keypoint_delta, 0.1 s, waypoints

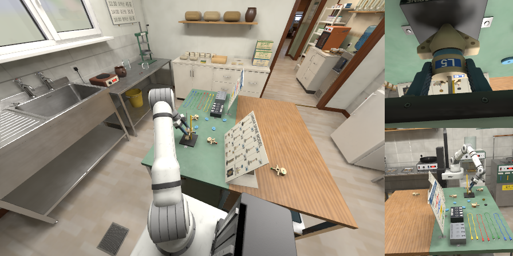R -40 675 706, 56 81 -18, 31 0 95, 50. Base. Head -68 43. Camera 777, 0 68 74, 100 0 0

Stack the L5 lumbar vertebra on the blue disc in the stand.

R500501499496500487504499516 B501500500 E503500
